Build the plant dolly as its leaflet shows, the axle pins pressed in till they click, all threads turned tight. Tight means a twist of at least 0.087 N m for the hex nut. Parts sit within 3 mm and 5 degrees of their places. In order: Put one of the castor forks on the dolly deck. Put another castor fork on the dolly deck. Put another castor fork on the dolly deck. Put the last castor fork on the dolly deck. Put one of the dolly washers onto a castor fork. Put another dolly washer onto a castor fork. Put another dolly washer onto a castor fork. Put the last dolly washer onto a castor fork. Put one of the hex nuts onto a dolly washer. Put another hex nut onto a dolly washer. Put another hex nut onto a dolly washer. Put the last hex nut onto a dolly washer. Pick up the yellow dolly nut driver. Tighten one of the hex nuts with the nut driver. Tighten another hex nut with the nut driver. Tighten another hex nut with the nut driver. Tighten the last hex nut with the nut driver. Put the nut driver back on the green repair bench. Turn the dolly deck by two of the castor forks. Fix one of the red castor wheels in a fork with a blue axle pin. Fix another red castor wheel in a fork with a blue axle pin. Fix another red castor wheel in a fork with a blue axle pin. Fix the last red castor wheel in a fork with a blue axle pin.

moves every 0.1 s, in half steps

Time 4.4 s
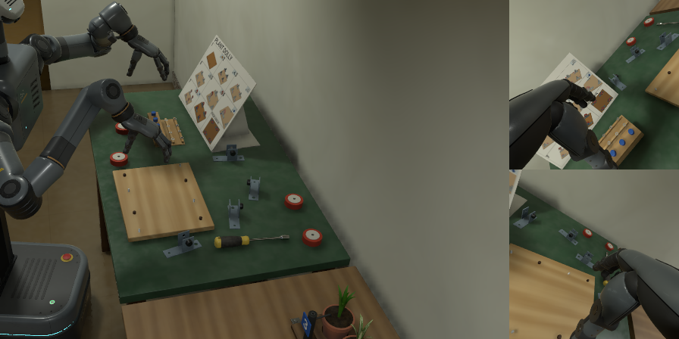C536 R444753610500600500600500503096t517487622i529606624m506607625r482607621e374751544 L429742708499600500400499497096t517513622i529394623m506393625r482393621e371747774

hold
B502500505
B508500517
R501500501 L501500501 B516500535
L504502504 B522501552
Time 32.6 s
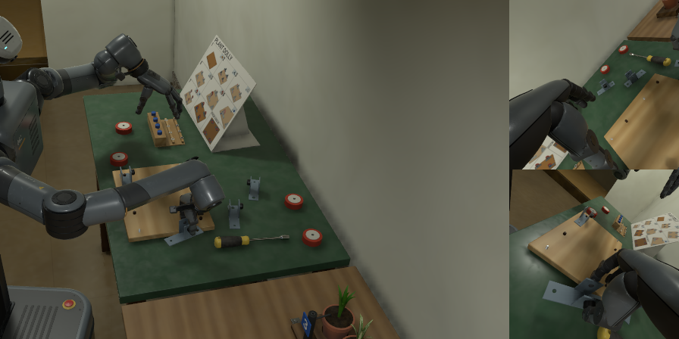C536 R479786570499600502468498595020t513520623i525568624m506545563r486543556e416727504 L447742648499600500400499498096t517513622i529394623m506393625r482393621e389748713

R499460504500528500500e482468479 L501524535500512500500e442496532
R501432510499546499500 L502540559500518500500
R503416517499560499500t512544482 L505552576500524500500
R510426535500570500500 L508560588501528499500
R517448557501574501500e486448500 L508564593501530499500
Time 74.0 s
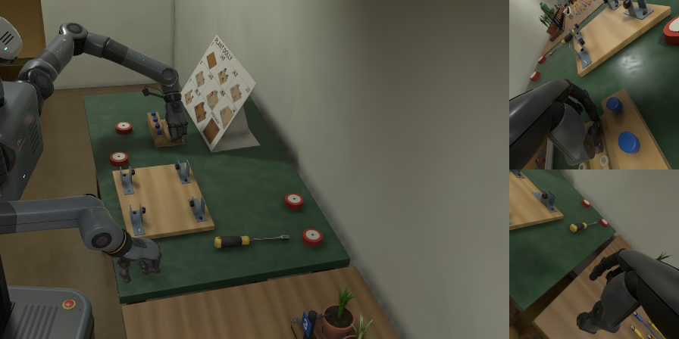C536 R456774509500600500585500552037t517509623i527583625m506544575r487540566e351711474 L452804708500600500455500589000t517467607i525445609m506456567r487459559e363722724

L500458500m500500498r500499499
L500456500
L500466500
hold
L500496500
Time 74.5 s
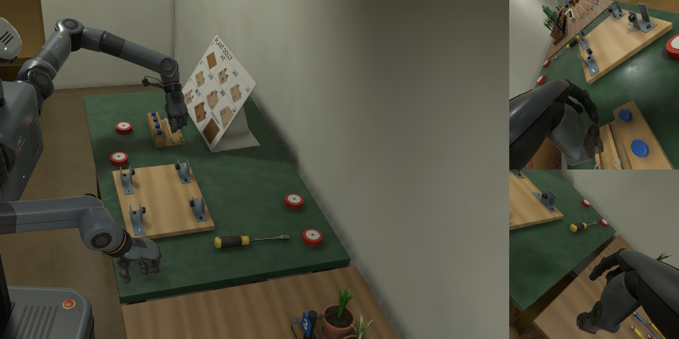C536 R456774509500600500585500552037t517509623i527583625m506544575r487540566e351711474 L452795708500600500455500589000t517467607i525445609m506456565r487458558e361719724

L500500500
hold
L499492496
L496476487
L492458469500506500500
L485446448500514500500
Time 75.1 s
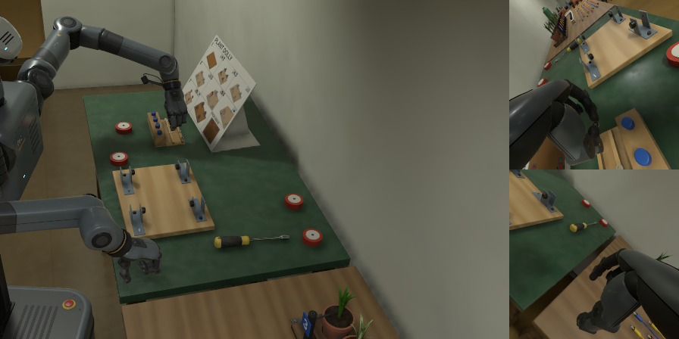C536 R456774509500600500585500552037t517509623i527583625m506544575r487540566e351711474 L451790705500600500457500590000t517467607i525445609m506456565r487458558e359717724

L479450425500524500500
L474468408500534500500
L472486398500542500500
L471496397500546500500
L471500394499548501500
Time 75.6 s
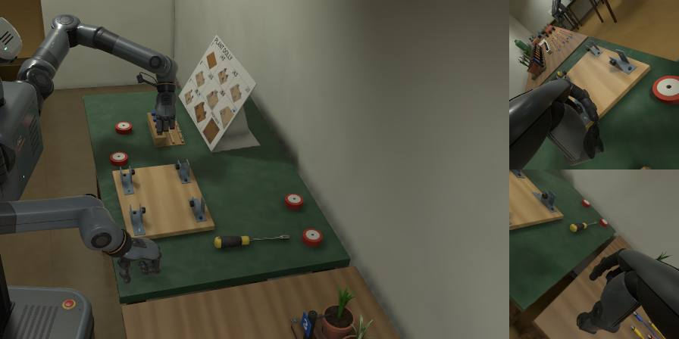C536 R456774509500600500585500552037t517509623i527583625m506544575r487540566e351711474 L444783680501600500488500599000t517467607i525445609m506456565r487458558e360716723

L470502392499548501500
L470500392500548500500e548522495
L470500395500548500500e554524492
L470500392499548501500e565530486
L470500392499546501500
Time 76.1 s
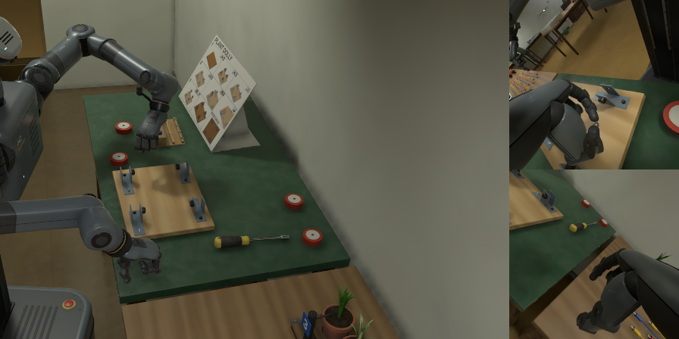C536 R456774509500600500585500552037t517509623i527583625m506544575r487540566e351711474 L436783651500600500533500594000t517467607i525445609m506456565r487458558e374723722

L470506395500544500500
L472518398500542500500
L475536409500534500500
L479552428500524500500e555538465
L485554450497514500500e536530473
